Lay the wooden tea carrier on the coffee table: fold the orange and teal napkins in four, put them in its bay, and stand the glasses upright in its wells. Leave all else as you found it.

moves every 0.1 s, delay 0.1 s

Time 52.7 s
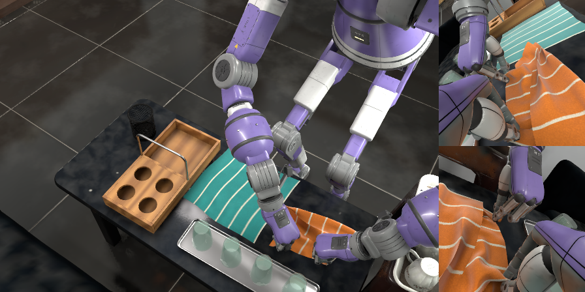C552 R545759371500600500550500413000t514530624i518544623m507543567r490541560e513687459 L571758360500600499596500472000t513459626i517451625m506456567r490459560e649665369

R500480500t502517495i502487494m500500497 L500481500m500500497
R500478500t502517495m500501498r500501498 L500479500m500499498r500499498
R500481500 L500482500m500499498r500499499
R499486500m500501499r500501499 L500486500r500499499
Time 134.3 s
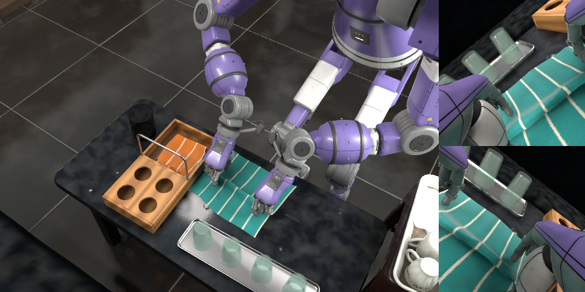C552 R503758425500600500446500416031t515515624i515579626m507544574r490540566e498679513 L534758399500600500566500575031t515485625i515422625m506456574r490460566e626699418

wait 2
Rt500499500i500501500 Lt501501500i500499500
R500501500t500493500i500507500 Lt501508500i500493500
Rt500488500i500512500 L500501500t501515499i500488500
R500502500t500483500i500517500 L500502500t500523499i500484500
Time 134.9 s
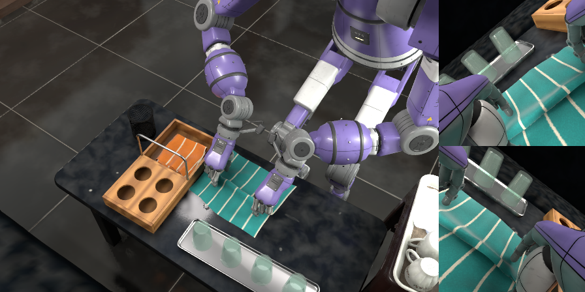C552 R503758425500600500446500416034t515513624i515581626m507544574r490540566e499679512 L534758399500600500566500575033t515486624i515420625m506456574r490460566e626699418

Rt500485501i500518499 Lt500524498i500484500
R500503500t500486500i500515498 Lt500513499i500487499
R500502500t500490498i500510497 Li500492498
Rt501493498i500502500 L500501500t500495501
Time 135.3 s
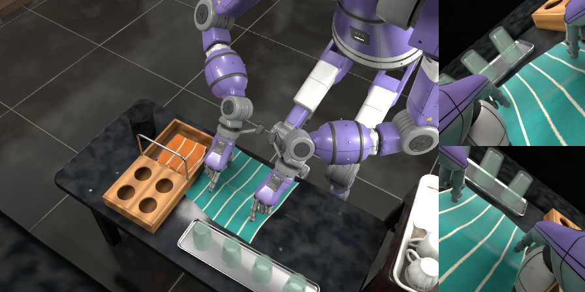C552 R503759424500600500446500416064t515494625i515603625m507544574r490540566e499680512 L534759399499600500566500575069t515512623i515400625m506456574r490460566e626699419

R500501501i500498501 L500501500t500496501
L500502500t500492502i500511502
R500501500i500498501 Lt500487503i500519503m500500497r500500497
R500502500t500501500 Lt500490503i500515503
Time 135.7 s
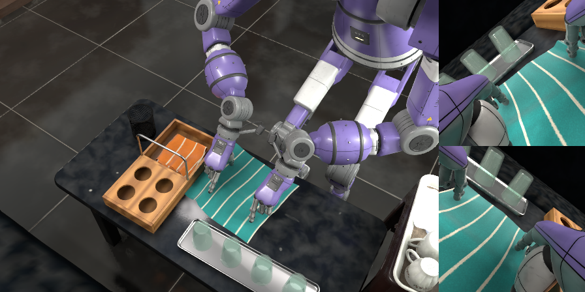C552 R503759425500600500446500416071t515487623i515604624m507544574r490540566e499680512 L534759399500600500566500575068t515510623i515398624m506456574r490460566e626699419

Rt500499500i500499500 Lt500495502i501508501m500500497r500500497
Rt500507502i500494502r500500499 L501503500t500499500i501502500m500500497r500500497
Rt500516504i500486503m500500497r500500497 Lt500501500i501500500m500500497
Rt500514504i500489503 L501502500t500502499i500498499r500499498
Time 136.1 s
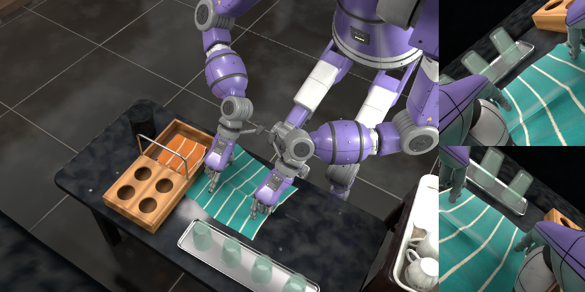C552 R503759425500600500446499416070t515487623i515602625m507544574r490540566e499680512 L534758399499600500566501575055t515503626i515410626m506456570r490459562e625699418

Rt500508502i500494501m500500497r500500497 Lt500502499m500500501r500499500
R499503501t500503501i501500500m500500497r500500497 Lt500502499r500500502
R500502501t500501500i500502499m500500497r500500497 Lt500501500m500500502
Rr500501498 Lt500499500i500501500m500500502r500501502
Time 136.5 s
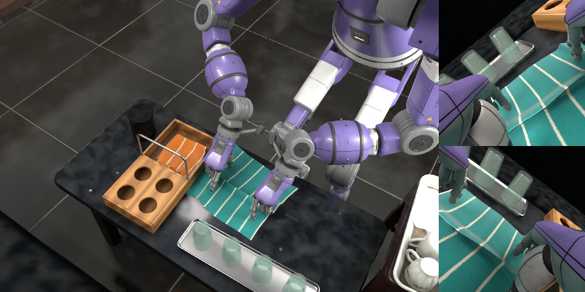C552 R503759425500600500446500416060t515494625i515595627m507544570r490540562e499680512 L534759399499600500566500575057t515505625i515408625m506456569r490459561e626699419

Rt500499500i500502500r500501500 Lt500499500m500500502r500500502
R499501500t500501500m500500501r500500502 L501502500
Rm500500502 Lm500500501r500500501
Rt500501500m500500503r500499502 Lm500500501
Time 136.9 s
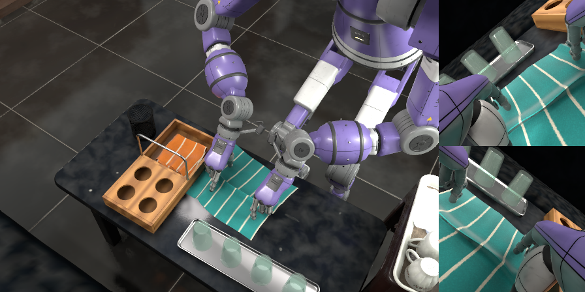C552 R503759425500600500446500416062t515494625i515598626m507544568r490541561e499680512 L534759399499600500566500575058t515505625i515408625m506456572r490459564e626699419

R500502500r500500502
Rt500499500m500500502 Lr500500501
Ri500501499 Lm500500501
Rm500500501r500500501
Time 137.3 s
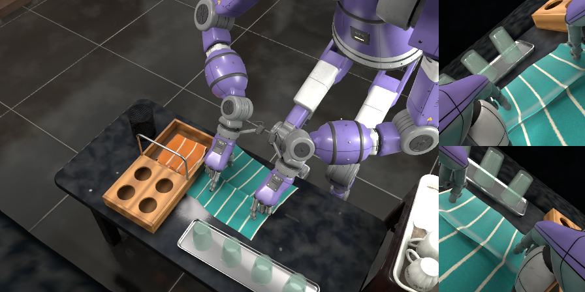C552 R503759425500600500446500416062t515494625i515597626m507544571r490541564e499680512 L534759399499600500566501575058t515505625i515408625m506456572r490459564e626699419

hold
Ri500502499m500500501
Rt500501500
hold
Rt501500500i500504499 Lt500501500i500499500
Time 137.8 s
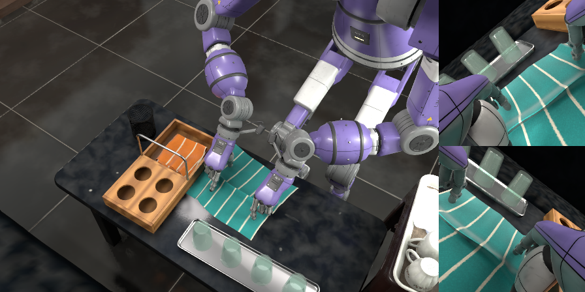C552 R503759425500600500446500416062t515493624i515596627m507544573r490541565e499680512 L534759399499600500566501575058t515505625i515408625m506456573r490459565e626699419

Rt500497499i500507498m500500501r500500501 Lt500504499i500493500
Rt500495499i500509498 Lt500506499i500487499m500500501r500500501
Ri500508498 Lt500507499
Rt500496499i500507498 Lt500505499i500492498
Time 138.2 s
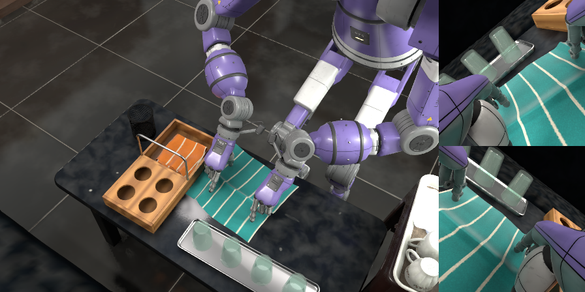C552 R503759425500600500446500416069t515489623i515602625m507544574r490541565e499680512 L534759399499600500566500575068t515510624i515398625m506456574r490459566e626699419

Lt500503499
Ri500501500
Li501500500
R500501500 L500501500
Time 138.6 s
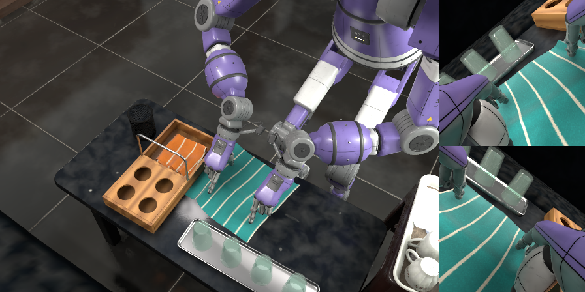C552 R503759425500600500446500416073t515487623i515607623m507544574r490541566e499680512 L534759399500600500566500575074t515514623i515393623m506456574r490459566e626699419

R500502500 L500503500i500501500
R500503500 L500504500t500499500
Rt500501500
R500504501 Lt500498501i500501501
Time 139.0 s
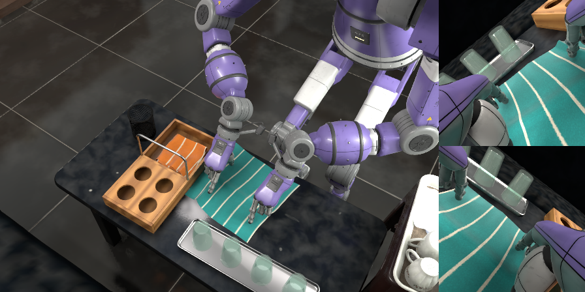C552 R503759424500600500446500416073t515486622i515605624m507544574r490541566e499680512 L534759399499600500566500575075t515514622i515394623m506456574r490459566e625699419

R500503501t501502501i501501500
Lt500497501
Rt501502501
Li501502500
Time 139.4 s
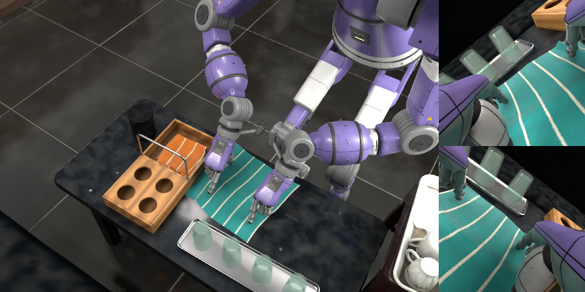C552 R503759424500600500446500416073t515486622i515606624m507544574r490541566e499680512 L534759399499600500566500575074t515514622i515394623m506456574r490459566e625699419

Rt501503501 Lt501497501
Lt501496501
hold
Rt501504501 Li501502501
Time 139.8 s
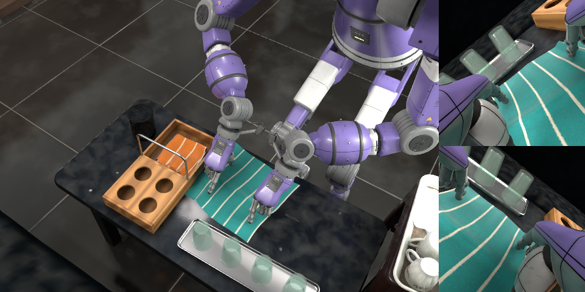C552 R503759425500600500446500416074t515486622i515606623m507544574r490541566e499680512 L534759399499600500566500575073t515513622i515394623m506456574r490459566e625699419

Ri500499500 Lt501496502i501505502
R500497501 L501497501t501496501i501507502
R500487501 L501487501t500497500i500508502
R500481500t500501501 L500481500t500501500i500504502
R500482500t500499500 L500482500t499502500i499496499
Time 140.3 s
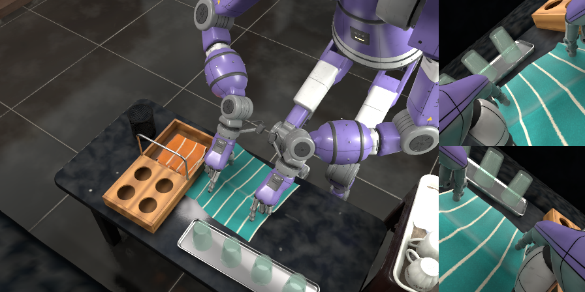C552 R503757425500600500446500416070t516490623i515605623m507544574r490541566e498679513 L534757399500600500566500575067t516510623i516400625m506456574r490459566e626699419

R500489499t500498499 L500490500i500494499
Li500495498
L500499500
R500500500t499499500
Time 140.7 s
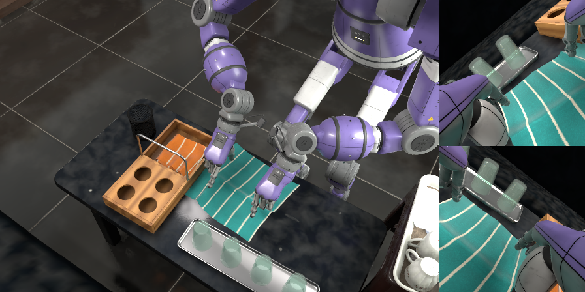C552 R504752425500600500446500416071t516489623i515605623m507544574r490541566e497677514 L534752399500600500566500575070t515512623i516398625m506456574r490459566e626699419

hold
hold
Lt501500500
hold
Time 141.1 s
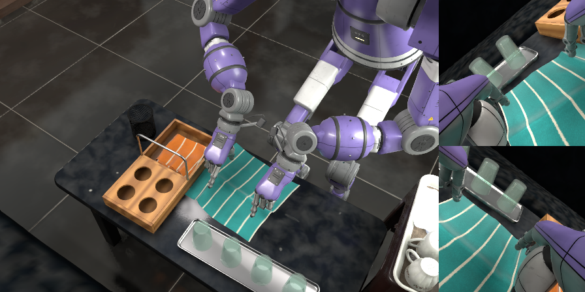C552 R504752425500600500446500416072t515487623i515605623m507544574r490541566e497677514 L534752399500600500566500575070t515512623i516398625m506456574r490459566e627699419

Lt500501500
hold
hold
Lt500499500
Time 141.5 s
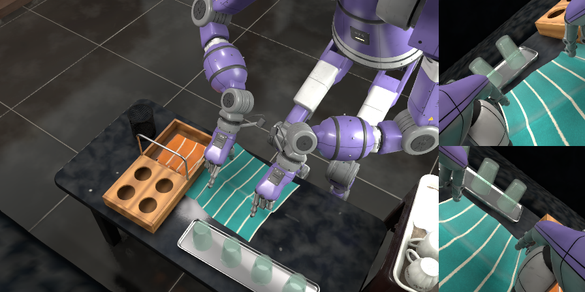C552 R504752425500600500446500416072t515488623i515605623m507544574r490541566e497677514 L534752399500600500566500575071t515513623i516398625m506456574r490459566e627699419

hold
R500501500t501510502i500488502 Lt500495501i499504500
R500502500500501500500t501515502i500483502 L500501500t500490501i499510500
R501502500500502500500t500515501i500484501 L500502500t500486501i500510500
R501502500t500511500i500487500 L500502500500501500500t500486501i500506499
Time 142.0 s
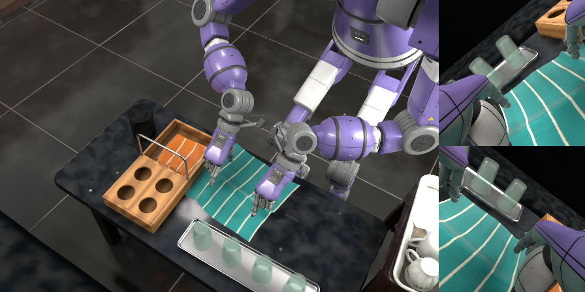C552 R503752425500600500445500416058t516496625i515595625m507544574r490541566e497677514 L534752399500600500566500575062t515508624i515404627m506456574r490459566e627699419

R501502501500501500500t500509499i500495500 L500502501t500487500i500507499
R501502501500501500500t500505500i500496500 L500502501500501500500t500498500i500501500
R501501500500502500500t500505500i500498500 Lt500494500i500507500m500500499r500500499
R501501500i500495500 L500502500500501499500i500503500m499500500r500501500
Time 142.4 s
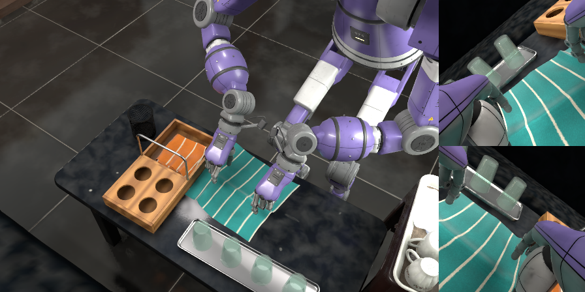C552 R504753425500600500444500417040t515509624i515584625m507544574r490541566e498678514 L534753399499600500567500575043t515492624i515413625m506456574r490459566e627699419

R501501500500501500500t499500500i500499500 Li500504500
R501502500t500502500i500497500 L500501500t499500500m500500501r500500501
R501502500500501500500t500501500i500501500 L500501501t500494500i500507500m501500499r500500499
L500502501500501500500t500500499i500501500m501500500r500499500
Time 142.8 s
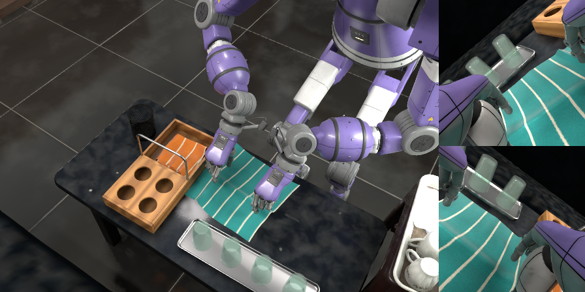C552 R504754425500600500442500418036t515511625i515581625m507544574r490541566e499679514 L534753399500600500567500574037t515489625i515417626m506457574r490460566e626699418

R500501501500501500500 Lt500497500i500503500
Lt500501500i500499500m500500501r500500501
hold
Li500499500
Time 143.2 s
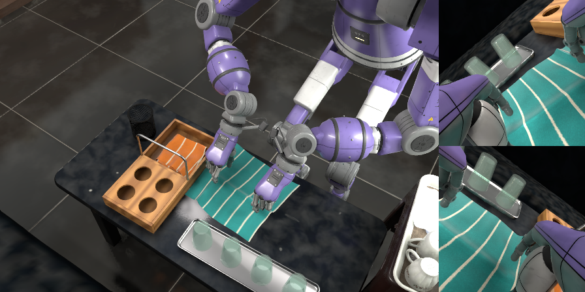C552 R504754425500600500441500419035t515512625i515581625m507544574r490541566e499679514 L534754400500600500568500573034t515487624i515420626m507456574r490460566e626699418

hold
R501503499 L500503500
R501508499 L501508500
R501510500 L501510500500500501500
R500508500 L501509500
R500505500 L500506500
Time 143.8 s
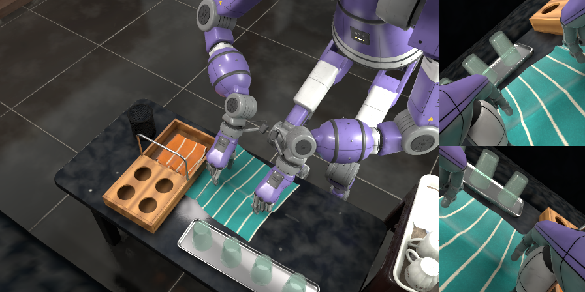C552 R505757425500600500441500419035t515512625i515581625m507544574r490541566e501681513 L534757399500600500568500573034t515487624i515420626m507456574r490460566e627699419

R500504500 L500505500
R500505500 L500505500
R500505500 L500505500
R500506501 L500506500
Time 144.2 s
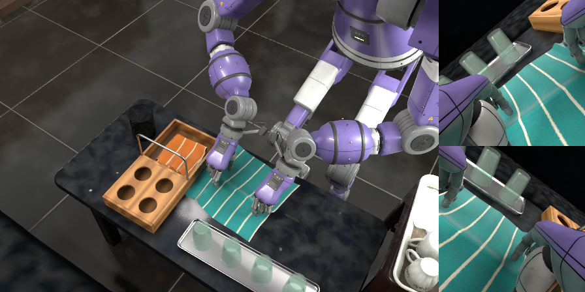C552 R505758425500600500441500419036t515511624i515581625m507544574r490541566e501681513 L534758399499600500568501573035t515488624i515420626m507456574r490460566e626699419

Ri500501500 Li500499500
hold
Ri500501500
Lt502498500
R500505501t501505500i500495500 Lt501494500i500505500
L501505500
hold
R500504502i500495500 L502504500i501505500
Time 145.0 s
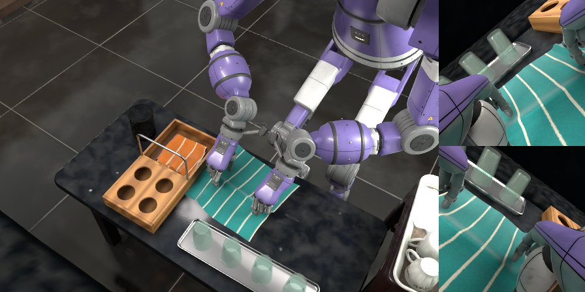C552 R505759425500600500441500419035t514511624i515580625m507544574r490541566e501681512 L534758399499600500568501573032t514487624i514422625m507456574r490460566e626699419

Ri500495500 Lt501495500i501505500
Rt501505500i500495500 Li501505500
R499505501i501495500 L501505500t500495500i500505500
Rt501505500i501495500 Li500505500
Li500505500
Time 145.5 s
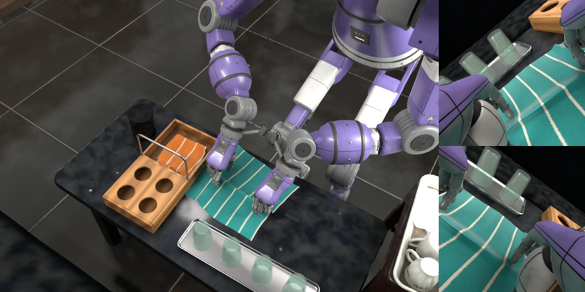C552 R505758425500600500441500419032t514513624i515576625m507544574r490541566e501681513 L534758399499600500568501573028t515484624i515426625m507456574r490460566e626699419

Ri500495500 Lt501495500i500506500
R500504502t500505500i500495500 Lt501495500i500506500
Ri500495500 L502505501i500506500
R500505502t500505500i500494500 Lt500495500i500507500
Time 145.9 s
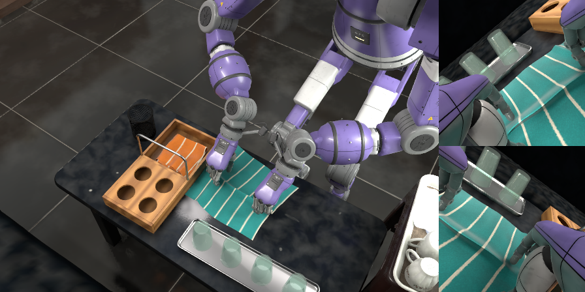C552 R505758424500600499441500419029t515515624i515575626m507544574r490541566e501681513 L534758399499600500568501573022t515481624i515430626m507456574r490460566e626699419

Rt500505500i500494500 Li501507500
Ri500493500 Lt500496500i501508499
Rt501505500i501492499 Lt500495500i501509499
Rt501505500i501491499 Li501508499
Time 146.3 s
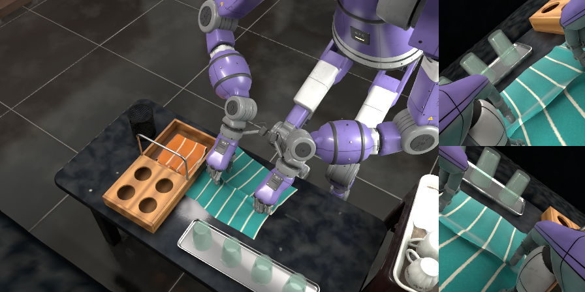C552 R505758424500600499441499419024t514519624i514573626m507544574r490541566e502681513 L534758399498600499568502573016t515476624i515435626m507456574r490460566e626699419

Ri501491499 Lt501496500i501506500
Rt500504500i500494500 Lt501495500i501505500
Rt500505500i500495500 Li501505500
R500504502i501494500 Lt500495500i500506500
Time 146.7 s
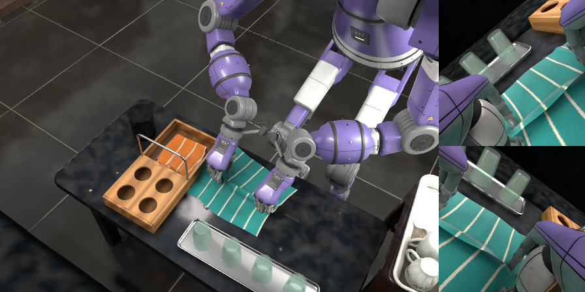C552 R505758425500600499441500419018t515521624i515565626m507544574r490541566e502681513 L534758399499600500568501573008t515473624i516443626m507456574r490460566e626699419

Rt501506500i501493500 Lt500495500i501506499
R500505502t500506500i501492500 L502504501t500494500i501506499
Rt500505500i501491499 Lt500494500i501505499
Rt500505500i501489499 L501505499t500494500
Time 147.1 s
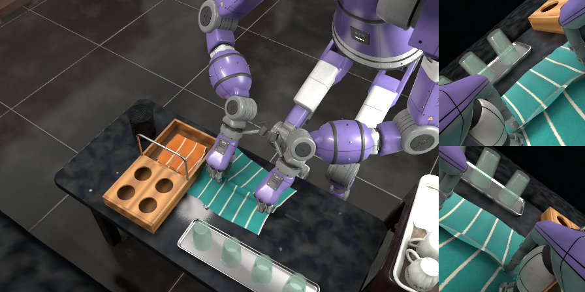C552 R505758424499600499441499419010t515528625i515562627m507544574r490541566e502682513 L534758400499600500568500573000t515468625i517449625m507456574r490460566e626699419

Rt500505500i502489498 Lt500495499i500502499
R501506503t500505500i502489498 L501505499t501487497i501509497m500500498r500500498
Rt500505500i502490498 Lt502480494i503514494m500500497r500500497
Rt500505500i501493498 L501504499t502478493i503516493m500500497r500500497
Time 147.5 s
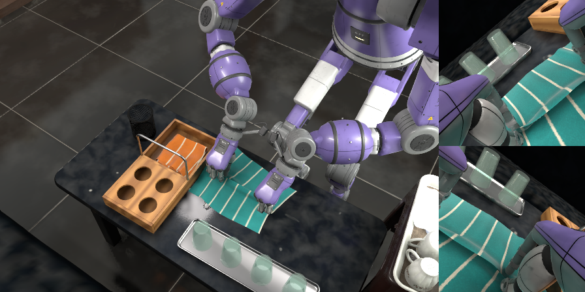C552 R505758424500600499441499419000t515534624i516554626m507544574r490541566e502682513 L534758400499600500568500573000t515467625i517452625m507456574r490460566e626699419

Rt501502499i500497499 Lm500500497r500500497
R499505502t501509497i501491497m500500499r500500499 Lm500500497r500500497
Rt502516495i503485494m500500497r500500497 L502505500m500500497r500500497
R499504502t502519494i503483492 Lm500500497r500500497
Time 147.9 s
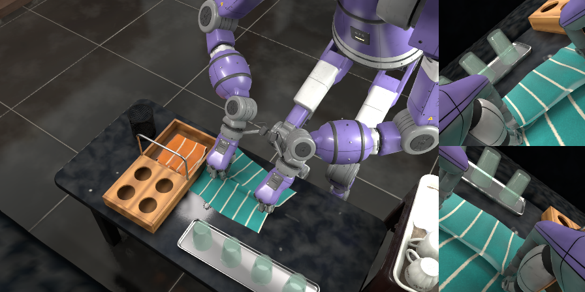C552 R505758425500600500441500419000t514535624i517550625m507544574r490541565e502681513 L534758400499600500568500573000t515466625i517452625m507456570r490460562e626699419

Rt502518494m500500497r500500497 Lm500500497r500499497
Rm500500497r500500497 Lm500500497
Rm500500497 Lm500500497r500499498
Rm500500497r500500497 Lm500500497r500499498
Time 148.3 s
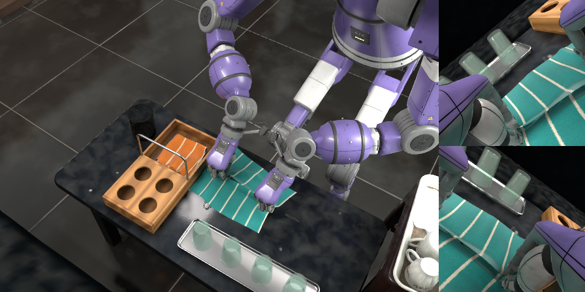C552 R505758425500600500441500419000t515536624i518550625m507544570r490541561e502681513 L534758400499600500568501573000t515466625i517452625m507456566r490459558e626699419

R499500501m500500497 L501501499m500499498
R499492501m500500497r500501497 L501493499r500499499
R499484501m500500497 L501486499m500499499
R500481500r500501498 L501482500
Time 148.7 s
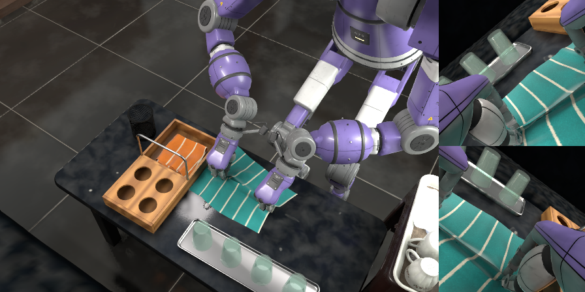C552 R505757425500600500441500419000t515537624i518549625m507544566r490541558e501681513 L534757399500600500568500573000t515466625i517452625m507456563r490458556e627699419

R500484500m500501498r500501499 L500484500
R500486500 L500486500
R500490500r500501499 L500491500
L500496500
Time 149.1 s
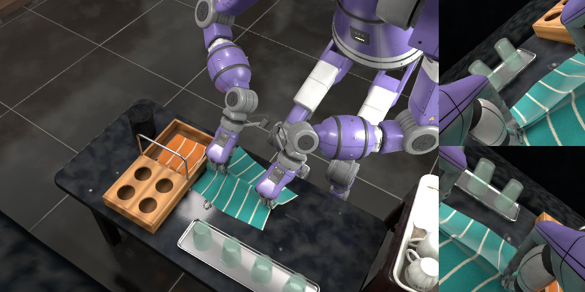C552 R505750425500600500441500419000t515537624i518549625m507545563r490542556e499679515 L534750399499600500568500573000t515466625i517452625m507455563r490457556e627699419

L500499500
hold
hold
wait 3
R501508501 L500508500
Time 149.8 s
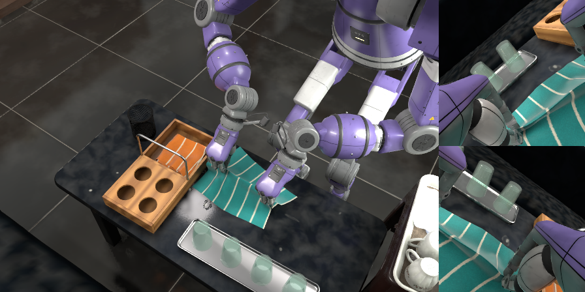C552 R505749425500600500441500419000t515537624i518549625m507545563r490543556e499678515 L534749400499600500568500573000t515466625i517452625m507455563r490457556e627699419

R501515501 L500516500
R501516501 L500517500
R501513501 L500514500
R501508501 L500508500
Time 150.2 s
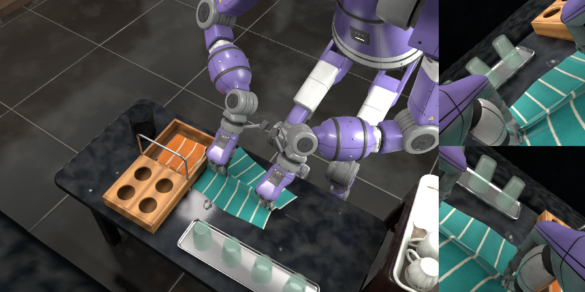C552 R505753425500600500441500419000t515537624i518549625m507545563r490543556e501680514 L534754399500600500568500573000t515466625i517452625m507455563r490457556e627699419

hold
R500500501
hold
hold
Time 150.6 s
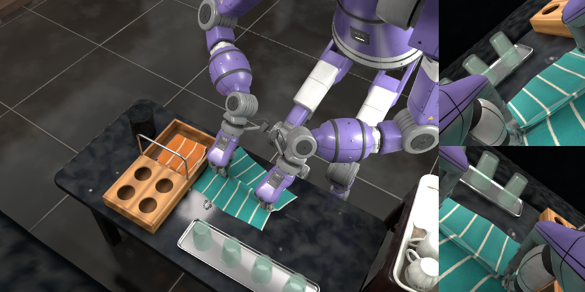C552 R505755426500600500441500419000t515537624i518549625m507545563r490543556e501681514 L534756399499600500568500573000t515466625i517452625m507455563r490457556e627699420

Ri502484493
Rt501506498i500495498m500499503r500499503
Rt500490500i498515501m500500506r500497506
Rt501480500i498524501m500498508r500498506
Rt500479500i498525500m500499508r500499506
Rt500487500i499517499r500500505
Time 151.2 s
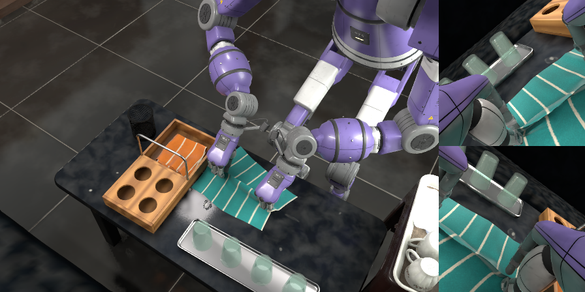C552 R505755426500600500441500419008t515529624i516561626m507544569r490540561e501681514 L534756399499600500568500573000t515466625i517452624m507455563r490457556e627699420

hold
Ri500503500
hold
hold
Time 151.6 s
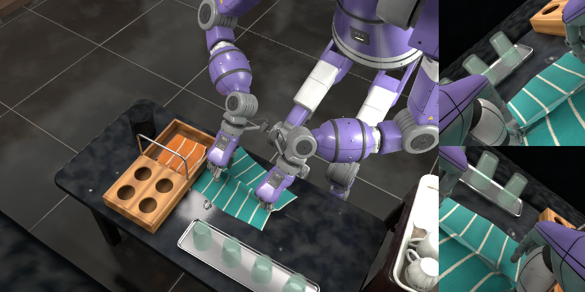C552 R505755426500600500441500419029t515516624i515578625m507543574r490540566e501681514 L534756399500600500568500573000t515466625i517452624m507455563r490457556e627699420

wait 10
R502500501501501499500t500504500i500497500
R503499503501502499500t500505500i500495500
R503498503501502499500t500505500e498499500
R503499503502502499500t500504500i500496500e497498499
Rt500499500i500499500
